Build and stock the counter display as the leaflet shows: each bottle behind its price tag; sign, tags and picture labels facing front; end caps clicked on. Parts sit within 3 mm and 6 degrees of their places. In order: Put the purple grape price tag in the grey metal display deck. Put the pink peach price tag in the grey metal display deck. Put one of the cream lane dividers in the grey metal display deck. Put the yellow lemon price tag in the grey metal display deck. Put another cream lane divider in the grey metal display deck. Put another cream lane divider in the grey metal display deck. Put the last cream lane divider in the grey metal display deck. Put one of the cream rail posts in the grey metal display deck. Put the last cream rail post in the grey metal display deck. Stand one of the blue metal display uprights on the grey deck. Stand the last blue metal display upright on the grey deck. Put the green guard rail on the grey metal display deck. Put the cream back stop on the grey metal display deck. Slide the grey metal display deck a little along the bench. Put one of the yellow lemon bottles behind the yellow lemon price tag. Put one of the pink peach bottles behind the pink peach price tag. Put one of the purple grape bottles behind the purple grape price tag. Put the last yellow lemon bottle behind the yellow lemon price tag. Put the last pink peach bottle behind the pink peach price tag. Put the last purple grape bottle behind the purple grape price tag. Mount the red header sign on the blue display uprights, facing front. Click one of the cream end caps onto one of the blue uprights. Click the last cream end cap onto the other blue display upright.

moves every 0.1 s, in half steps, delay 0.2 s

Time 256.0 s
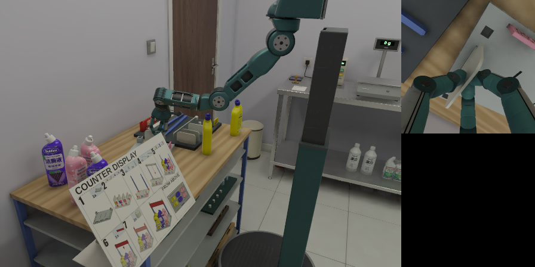C524 R449657598479597507482503402000t500489653i506504651m494504652e524600569

R496508500499500494500i483479483m513481487
R496510502i483479483m513482487
R498510501i483479483m513482487
R500508500i483479483m513482487
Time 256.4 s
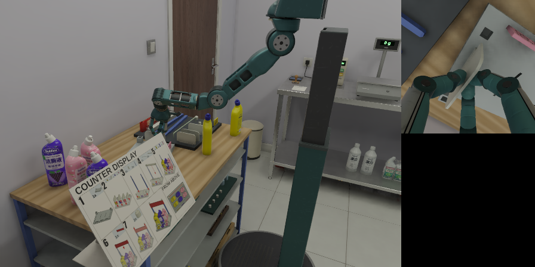C524 R449658598482598506482503402000t500489653i506504651m494504652e521598569

R500508500i483479483m513482487
R500508500i484479483m513482487
Ri484479483m513482487
Ri484479483m513482487
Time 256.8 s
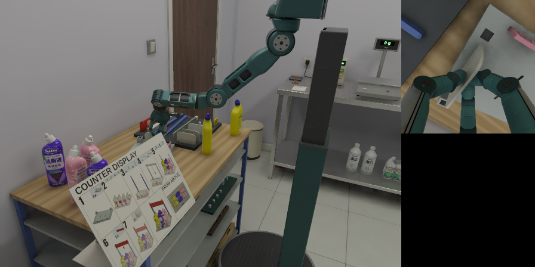C524 R449661598483598506482503402000t500489653i506504651m494504652e521597570

Ri484479483m513482487
Ri484479483m513482487
Rt500516491i489487491m508489493
Rt500503499i498498499m501498499
Rt500499500i501500500m499500500
Rt500499500i501501500m499501500
